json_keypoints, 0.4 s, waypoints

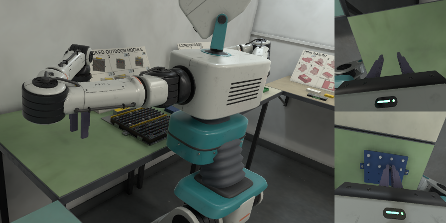R 383 -285 35, 0 0 -100, -99 -14 0, 8. L 300 360 91, 0 0 -100, 99 14 0, 50. Base. Camera -501 755 551, 66 -65 -38, -66 -74 13
{"right": {"points": [382.8, -284.9, 155.1, 396.5, -283.1, 35.1, 368.7, -287.1, 35.2]}, "left": {"points": [299.5, 360.1, 210.5, 334.4, 365.1, 90.6, 265.2, 355.3, 90.4]}, "base": [0.0, 0.0, 0.000]}

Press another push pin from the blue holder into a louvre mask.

{"right": {"points": [381.8, -273.3, 183.9, 391.7, -272.0, 63.9, 371.9, -274.9, 63.9]}, "left": {"points": [299.5, 360.1, 210.6, 334.3, 364.8, 90.6, 265.1, 355.0, 90.5]}}
